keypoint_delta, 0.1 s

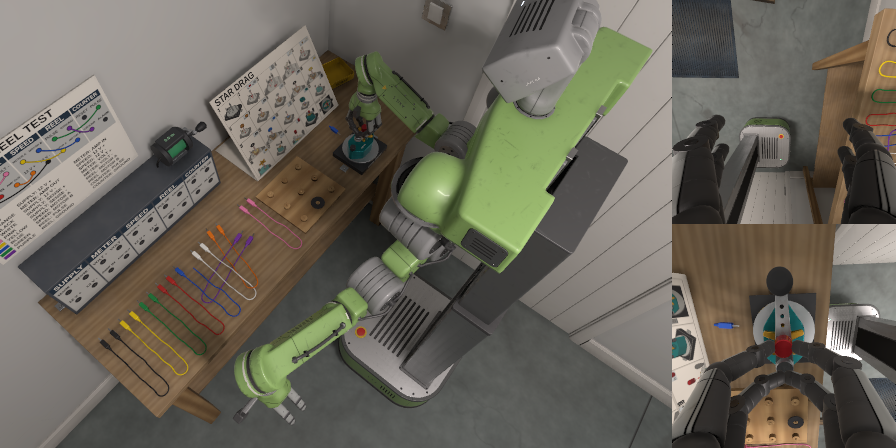R 134 1181 963, 0 100 0, 78 0 -62, 16, tips 19 -16 147, 18 16 146, -18 6 143, -18 -5 142. L -94 1119 166, 0 100 1, -79 -1 62, 126, tips 18 74 147, 18 -74 147, -18 -74 147, -18 74 147. Base. Camera 1309, 4 88 47, 100 -4 0

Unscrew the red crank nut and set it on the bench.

R509499495506501482492501520t500519492i500475489m500487493r500513493 L500500500
